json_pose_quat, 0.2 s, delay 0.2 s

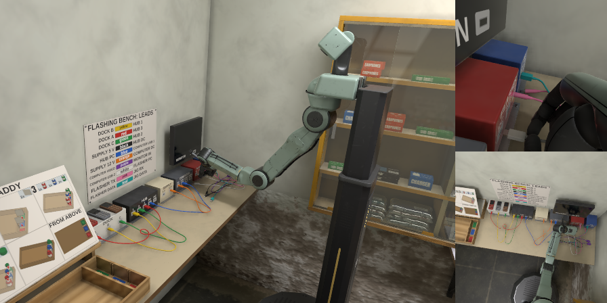R 753 -159 35, 42 -7 -91, -6 -100 5, 0, tips 21 48 128, 25 66 132, 8 54 76, -14 52 67. Base. Camera -285 1391 817, 47 -83 -31, -85 -51 7
{"arm": {"position": [0.753, -0.159, 0.035], "rotation": [0.032, 0.976, -0.025, 0.215], "gripper": 0.000, "thumb": [0.021, 0.048, 0.128], "index": [0.025, 0.066, 0.132], "middle": [0.008, 0.054, 0.076], "ring": [-0.014, 0.052, 0.067]}, "base": [0.000, 0.000, 0.000]}

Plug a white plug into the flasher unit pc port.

{"arm": {"position": [0.754, -0.158, 0.035], "rotation": [0.032, 0.976, -0.025, 0.213], "thumb": [0.023, 0.050, 0.127], "index": [0.026, 0.062, 0.129], "middle": [0.008, 0.053, 0.079], "ring": [-0.013, 0.050, 0.071]}}
